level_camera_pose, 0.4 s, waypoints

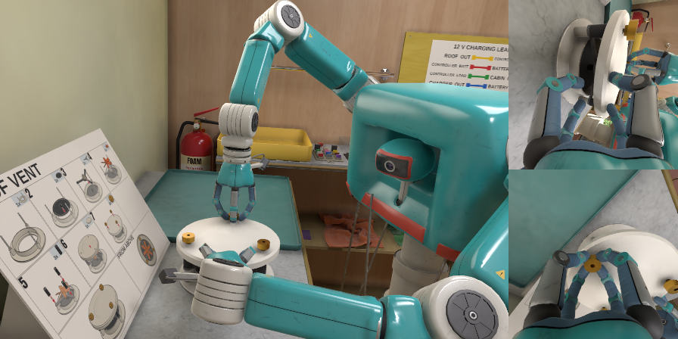R -24 353 808, 0 100 -1, 1 -1 -100, 17, tips 0 -16 123, 15 0 123, 0 15 123, -16 0 123. L -26 384 625, -2 43 90, -70 -65 29, 48, tips 0 36 123, 26 0 121, 0 -26 121, -39 0 123. Base. Camera 454, 2 29 96, 100 -6 0
R494588452500600499501499400017t500500500i500500500m500500500r500500500 L493596406498543590430435529048t500500500i500500500m500500500r500500500 B500500500

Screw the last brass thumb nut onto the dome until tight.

R494589452500600500502500400019t500498500i502500500m500502500r498500500 L494598406499545590429437531037t500494499r509500499
